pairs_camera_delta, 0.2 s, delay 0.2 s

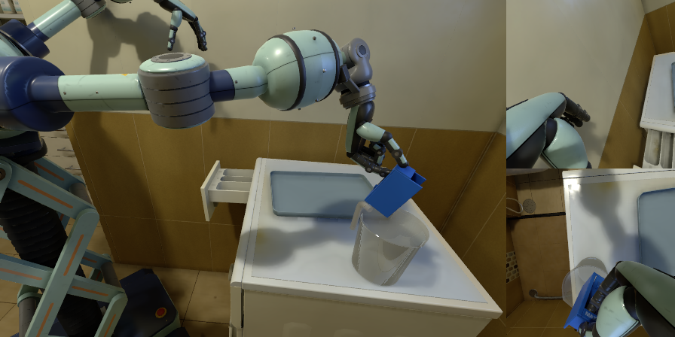R 263 -3 438, 65 66 -38, -30 68 67, 3, tips 15 34 124, 16 59 125, 7 45 63, -10 42 56. L -207 -387 754, -3 87 49, -76 30 -58, 96, tips 15 12 123, 21 -106 124, 4 -106 125, -13 -107 122. Camera 1312, 3 -87 -49

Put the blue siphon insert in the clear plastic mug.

R: position x=+9 y=+35 z=+9 rotation rx=+0.7 ry=-5.5 rz=-2.2 grip=-3 thumb thumb_x=+1 thumb_y=+8 thumb_z=-3 index index_x=+1 index_y=-9 index_z=-3 middle middle_x=+0 middle_y=+0 middle_z=+0 ring ring_x=+0 ring_y=+1 ring_z=+0 | L: position x=+0 y=+0 z=+0
